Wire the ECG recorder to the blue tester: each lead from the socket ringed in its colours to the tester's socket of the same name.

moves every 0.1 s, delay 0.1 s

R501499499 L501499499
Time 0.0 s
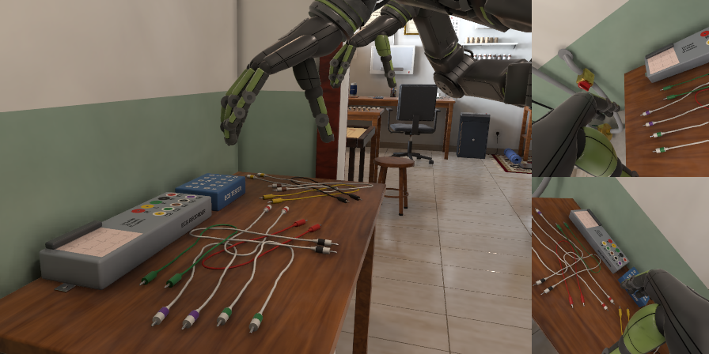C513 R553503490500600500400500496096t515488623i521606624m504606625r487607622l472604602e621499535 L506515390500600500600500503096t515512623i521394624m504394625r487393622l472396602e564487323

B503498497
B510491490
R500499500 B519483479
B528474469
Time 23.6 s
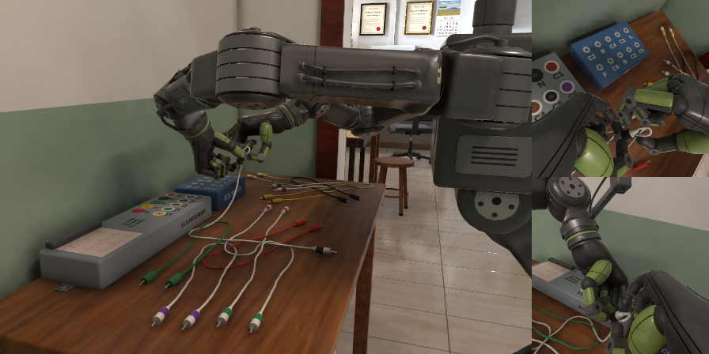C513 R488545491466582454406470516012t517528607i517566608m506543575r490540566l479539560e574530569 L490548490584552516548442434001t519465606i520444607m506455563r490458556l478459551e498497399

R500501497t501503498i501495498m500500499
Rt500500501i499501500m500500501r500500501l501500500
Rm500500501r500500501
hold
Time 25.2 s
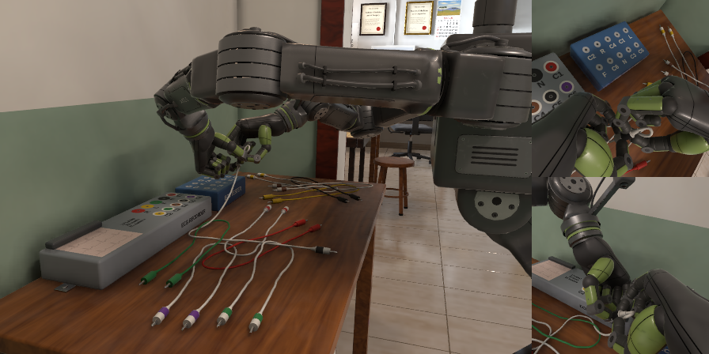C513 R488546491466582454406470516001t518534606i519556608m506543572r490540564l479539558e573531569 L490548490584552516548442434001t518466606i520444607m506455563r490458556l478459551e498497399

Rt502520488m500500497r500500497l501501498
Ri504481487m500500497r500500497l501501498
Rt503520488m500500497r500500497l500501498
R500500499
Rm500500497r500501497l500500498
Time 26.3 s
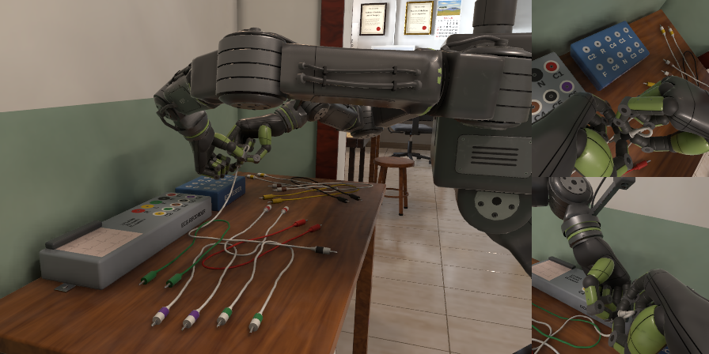C513 R488546491466582454406470516001t518534606i519556608m506545563r490542557l478542552e573531569 L490548490584552516548442434001t518465606i520444607m506455563r490458556l478459551e498497399

Rm500501500r500502499l500500499 Lt500498500i500503499
Lt500501500i500499500
Lt500504501i500497500
Lt500506501i500496499
Lt500508501i499491499m500501505r500500503l500501501
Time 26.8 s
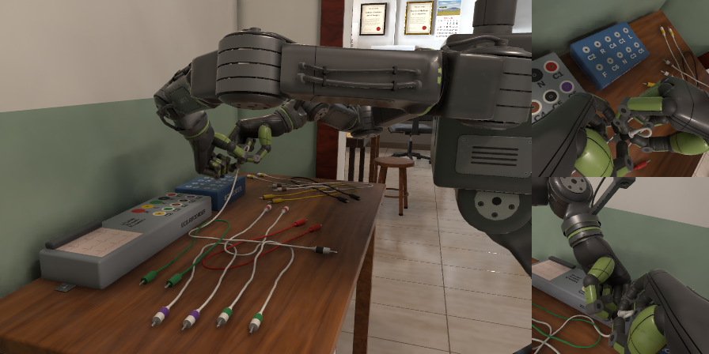C513 R488546490466582454406470516001t518534607i518556609m506545563r490543556l478542551e573531569 L490548490584552516548442434005t518468606i519441608m506455563r490458556l478459551e498497399

Lt499504500i498493500m500502507r500501504l501502505
Lm500501508r500500505l500501504
Lt500499499m500500506r500500504l500501503
Lm500499504r500500503l500500502
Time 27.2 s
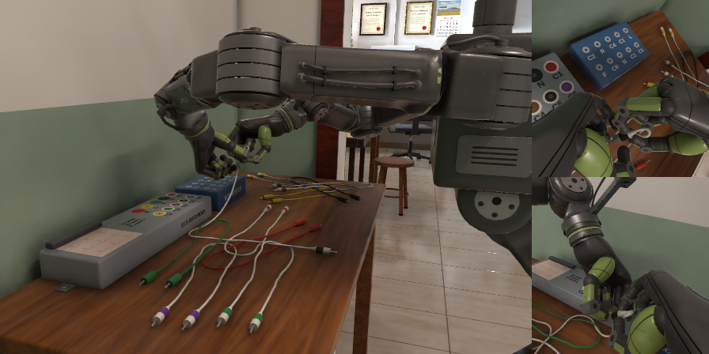C513 R488546490466582454406470516001t518534607i518556609m506545563r490543556l478542551e573531568 L490548490584552516548442434013t517474607i518434607m506457571r490458561l478460555e498497399

hold
L499498499r500500502l501500502
L496497497m500500501r500500502
L491495494500500501500l501500502
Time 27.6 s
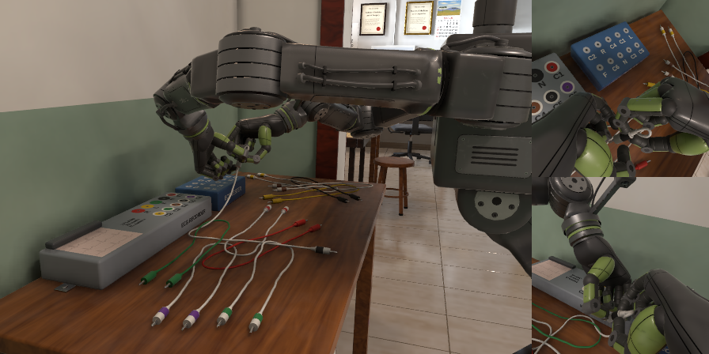C513 R488546490466582454406470516001t518534607i518556609m506545563r490543556l478542551e573531568 L490547490584552516548442434013t518473606i518433607m506456573r490458564l478461557e498497399

R500499501501500499500 L487492490500500503500r500501501
R499497506503499499500 L487488484499500507500
R498495513506498498500 L491485478497499513500r500501501l500500501
R496492526511496496500 L501483471496499520500e508468467
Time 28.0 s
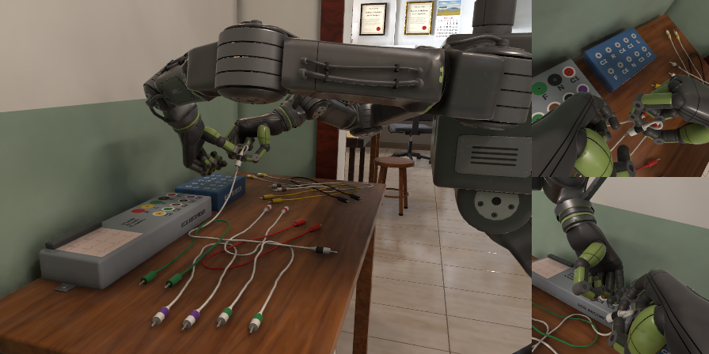C513 R487546492468584456405471515001t518534607i518556609m506545563r490543556l478542551e573530569 L484544484580558515552445435013t518473606i518433607m506456574r490459565l479461559e498495397

R493489538516494495500 L509483466495499525500e514460460
R491487549520492494500 L515483464494499528500
R490488554522492492500 L517483463493499529500
R489492555521492493500 L518484463493499530500
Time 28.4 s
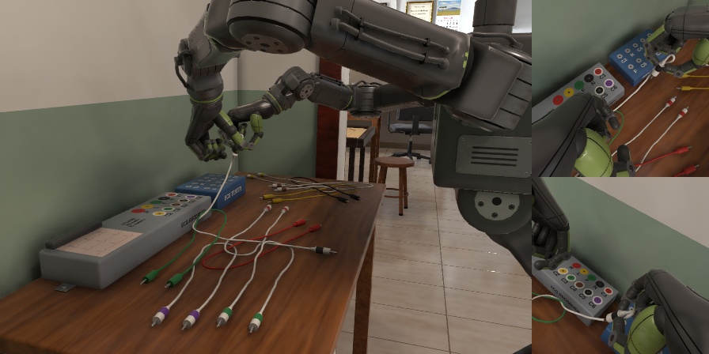C513 R484542511478594476403477499001t518534607i518556609m506545563r490543556l478542551e574518574 L487538470552585511571464440013t518473606i518433607m506456574r490459566l478461560e504479380

R490498553519492494500 L517486464493499529500
R491505550517494494500 L516487468494499526500
R492509547515495495500e500491501 L514489472495499522500
R493512541512496496500e501495501 L510493480496499516500
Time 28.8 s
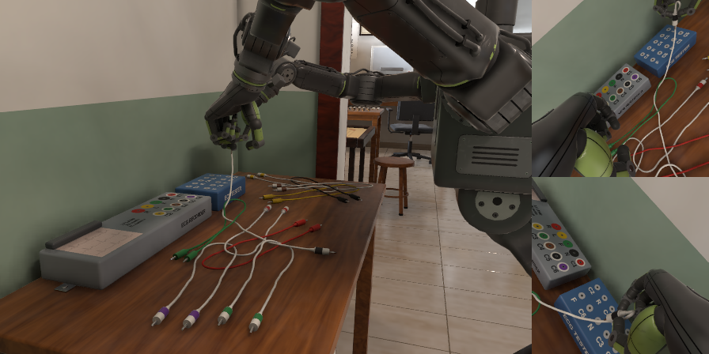C513 R479543534489599500402489484001t518534607i518556609m506545563r490543556l478542551e575510575 L492533455513599504582491444013t518473606i518433607m506456574r490459566l478461560e516467366

R494515535510496497500 L507495487497500510500
R496519525507497498500 L503497494498500505500
R498521515505499499500
R500520507
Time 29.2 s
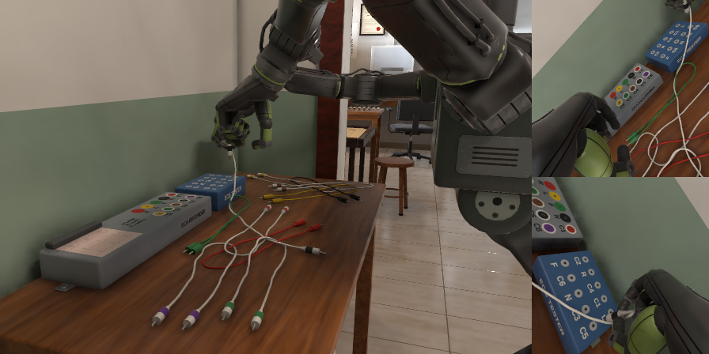C513 R477550548492599512403495478001t518534607i518556609m506545563r490543556l478542551e575510575 L494532450500600501583501444013t518473606i518433607m506456574r490459566l478461560e520466361

R501517501
R501512500
R501508499
hold
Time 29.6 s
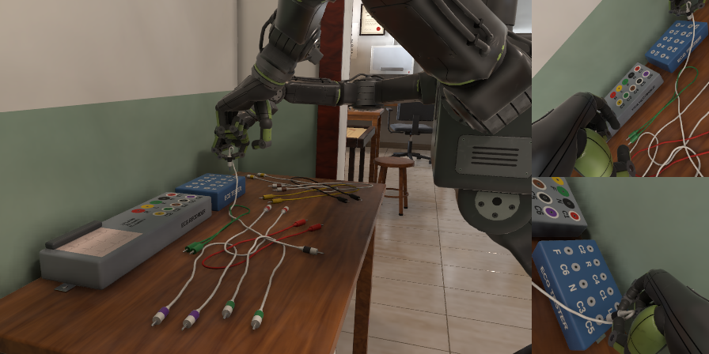C513 R477557549493599514403496478001t518534607i518556609m506545563r490543556l478542551e575513575 L494532450500600500583500444013t518473606i518433607m506456574r490459566l478461560e520465361

hold
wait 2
R501499500
R500500500
R500502501499499501500
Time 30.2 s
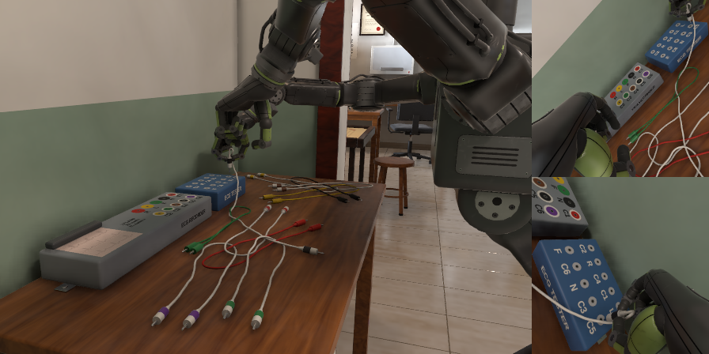C513 R477558549492599514403496478001t518534607i518556609m506545563r490543556l478542551e575513575 L494532450500600500583500444013t518473606i518433607m506456574r490459566l478461560e520465361

R499503501
R499504501499500501500
R499505500
R501505500
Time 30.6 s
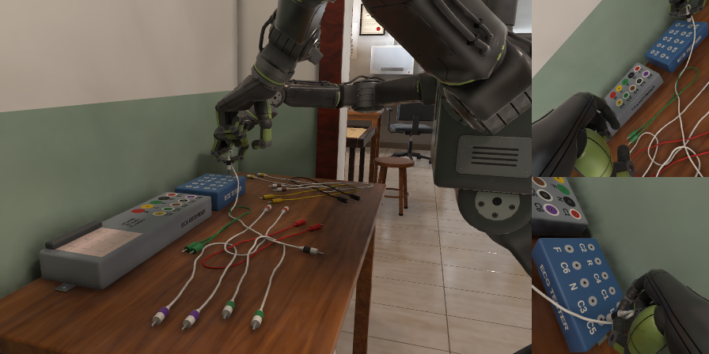C513 R476560550491599512403494478001t518534607i518556609m506545563r490543556l478542551e576514575 L494532450500600500583500444013t518473606i518433607m506456574r490459566l478461560e520465361

R501504500
R501503499
R501502499
hold
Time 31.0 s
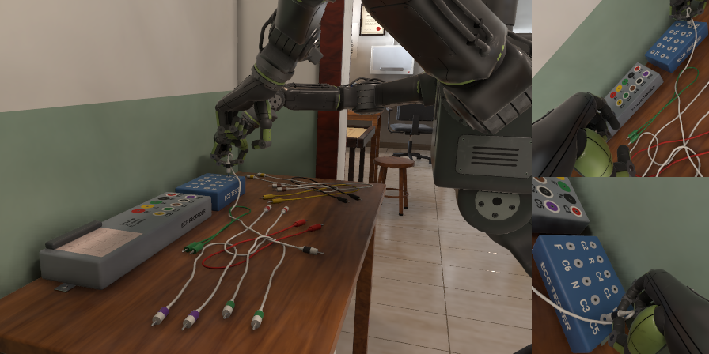C513 R476562550491599512403494478001t518534607i518556609m506545563r490543556l478542551e576515575 L494532450500600500583500444013t518473606i518433607m506456574r490459566l478461560e520465361

hold
hold
R501501500
R501503500
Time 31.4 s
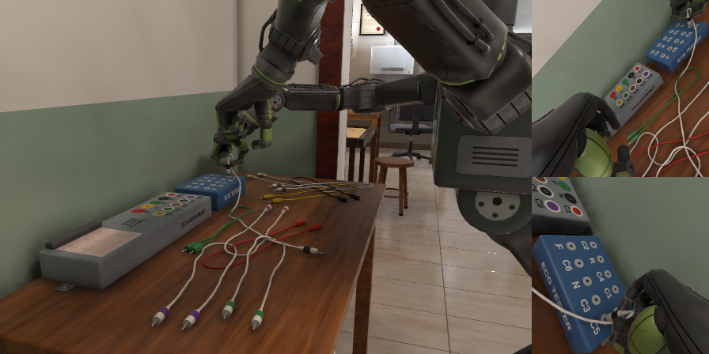C513 R476562550491599512403494478001t518534607i518556609m506545563r490543556l478542551e576515575 L494532450500600500583500444013t518473606i518433607m506456574r490459566l478461560e520465361

R501506500
R501508499
R501509500
R501510500
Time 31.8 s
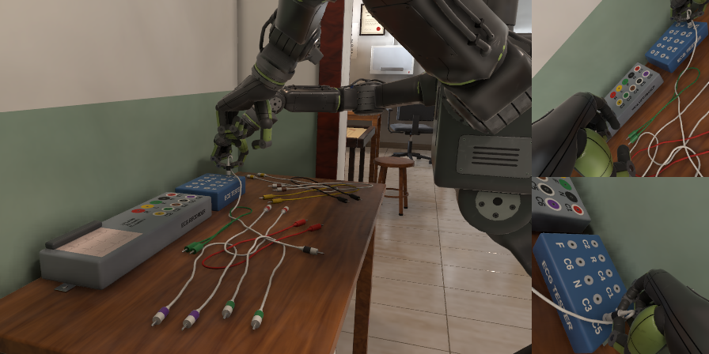C513 R476563550491599512403493478001t518534606i518556609m506545563r490543556l478542551e576516575 L494532450500600500583500444013t518473606i518433607m506456574r490459566l478461560e520465361

R501512500
R502514500
R502516500
R501515500
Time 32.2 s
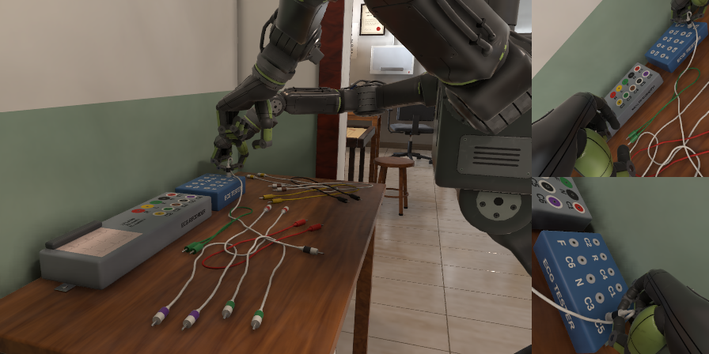C513 R476565550490599512403493478001t518534606i518556608m506545563r490543556l478542551e576517575 L494532450500600500583500444013t518473606i518433607m506456574r490459566l478461560e520465361

R501517500500500498500
R502517500
hold
L499500501
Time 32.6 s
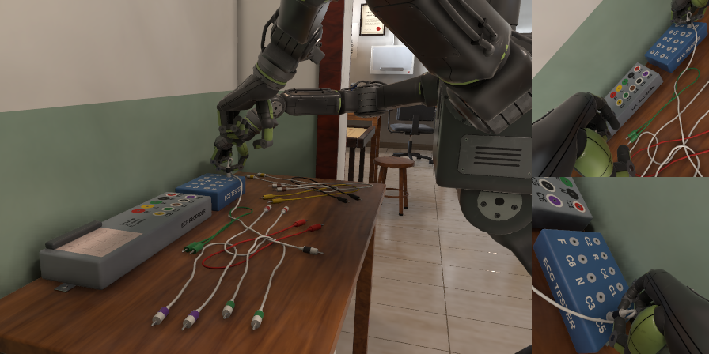C513 R476566550490599512403492478001t517535605i519556608m506545563r490543556l478542551e576518575 L494532450500600500583500444013t518473606i518433607m506456574r490459566l478461560e520465361

hold
hold
R501508499t503520490i504480488 L497504494500498500500
R501503499t503513499i502488499m500499502r500499502l500499501 L495508486500494500500e500515487
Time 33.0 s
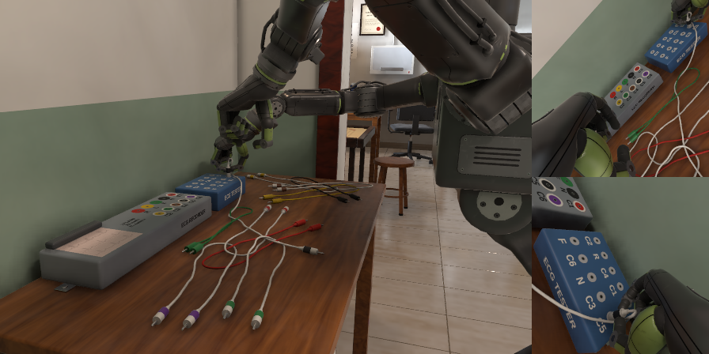C513 R476566550490599512403493478001t517535605i519556608m506545563r490543556l478542551e576518575 L494532450500600500583500444013t518473606i518433607m506456574r490459566l478461560e520465361

R501502499t501492514i498511514m500498507r500499504l501498505 L492515474501489499500e503524478
Rt499475517i496530516m500500508r500496507l500499506 L489520462502484499500e507533471
R502504498t498469514i496533511m500500506r500498508l501499507 L487524452502480499500e513540465
R502502497t499466507i498525503m500500506 L486524445502477499500e521541462
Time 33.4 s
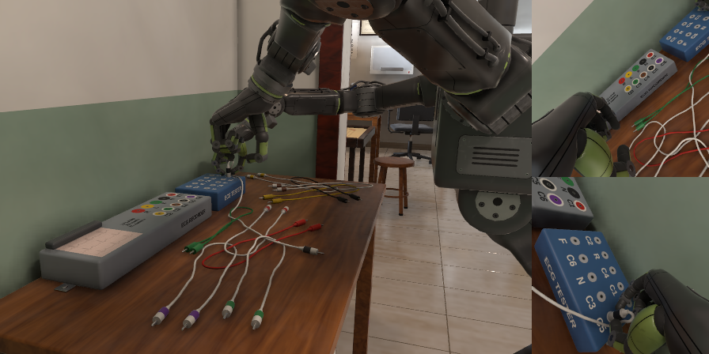C513 R476565550491599511403494478010t517530617i517566622m506544569r490541560l478540555e576517575 L490538440501600502591500458013t518473606i518433607m506456574r490459566l478461560e522475352

R505504495t498468502i499510500m500499504l501499503 L491525443502477500500e528539465
R507503493t500470499i499503501r500500501 L498525444502478500500e534541467
R508498490t503476497 L507528447502480500500
R507491487i500499500 L514531450501482500500
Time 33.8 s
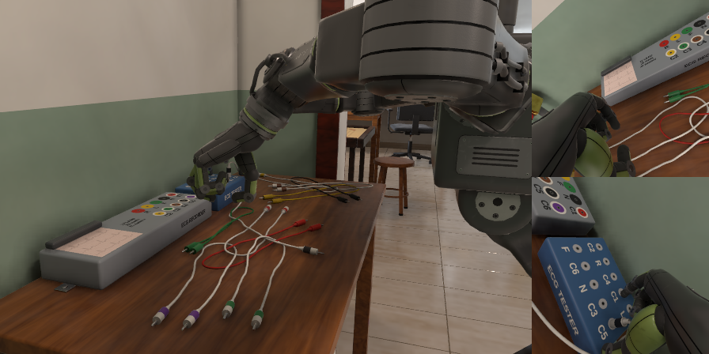C513 R476564547492599512403495477051t512501625i515591625m506543574r490540566l479539560e575517574 L486549416500600506599500490013t518473606i518433607m506456574r490459566l478461560e533493336

R507484488t504490498 L517533458501485500500
R505479490t502503500 L516534467500489500500
R505478493t500513502 L511531479500493500500
R504478494t499514502 L506526489500496500500
